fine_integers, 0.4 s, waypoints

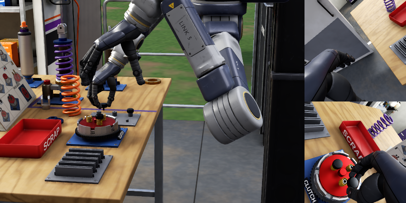R 464 -146 109, 0 0 -100, 84 54 0, 18, tips 15 28 124, 23 61 125, 7 61 125, -10 43 56, -22 42 50. L 305 369 328, 0 0 -100, -100 0 0, 96, tips 15 12 123, 21 -106 124, 4 -106 125, -13 -107 122, -28 -104 102. Base. Camera 61 1433 603, 14 -95 -29, -99 -15 -1
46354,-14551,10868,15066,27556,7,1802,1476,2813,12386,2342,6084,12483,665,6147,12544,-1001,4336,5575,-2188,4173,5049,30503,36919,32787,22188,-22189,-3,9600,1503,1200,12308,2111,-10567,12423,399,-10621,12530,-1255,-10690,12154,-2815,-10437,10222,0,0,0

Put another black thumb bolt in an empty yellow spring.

46406,-13787,10502,15094,27529,51,346,1542,3742,12135,2268,5715,12396,639,5587,12342,-1033,4277,5598,-2149,4175,5041,30483,36885,32827,22198,-22196,3,9600,1503,1200,12308,2111,-10567,12423,400,-10621,12530,-1255,-10690,12154,-2815,-10437,10222,4,-3,1
